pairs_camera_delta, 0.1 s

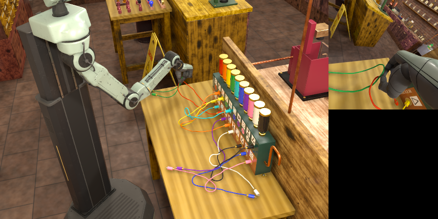R 119 -173 2193, 8 79 61, 60 -53 60, 0, tips 22 47 130, 25 63 131, 8 55 75, -14 52 67. Base. Camera 1331, -6 -79 -61

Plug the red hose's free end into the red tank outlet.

position x=-22 y=+32 z=+8 rotation rx=-0.8 ry=-8.1 rz=-5.0 thumb thumb_x=+4 thumb_y=+24 thumb_z=-16 index index_x=+5 index_y=-21 index_z=-15 middle middle_x=+0 middle_y=+0 middle_z=+0 ring ring_x=+0 ring_y=+0 ring_z=+0 | base forward=+0 left=+0 turn_left=+0.0
